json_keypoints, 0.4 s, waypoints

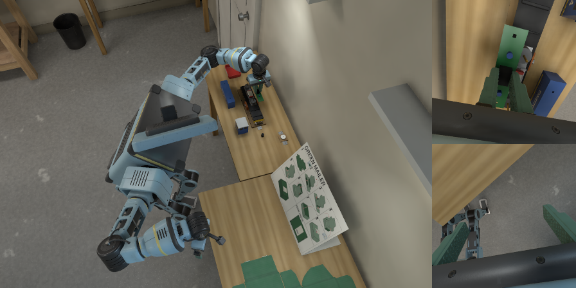R 349 -421 269, 0 0 -100, 0 -100 0, 110. L 449 473 144, 0 0 -100, -89 -45 0, 17. Base. Camera 535 -773 1645, -14 50 -86, 98 20 -4
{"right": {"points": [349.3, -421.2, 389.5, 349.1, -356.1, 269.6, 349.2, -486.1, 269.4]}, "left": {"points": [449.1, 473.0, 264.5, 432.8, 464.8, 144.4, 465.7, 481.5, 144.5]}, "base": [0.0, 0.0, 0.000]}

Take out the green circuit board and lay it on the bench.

{"right": {"points": [349.4, -421.3, 389.7, 349.2, -356.2, 269.8, 349.3, -486.2, 269.6]}, "left": {"points": [521.0, 444.3, 193.5, 512.8, 440.1, 73.5, 530.7, 449.2, 73.6]}, "base": [0.0, 0.1, 0.000]}
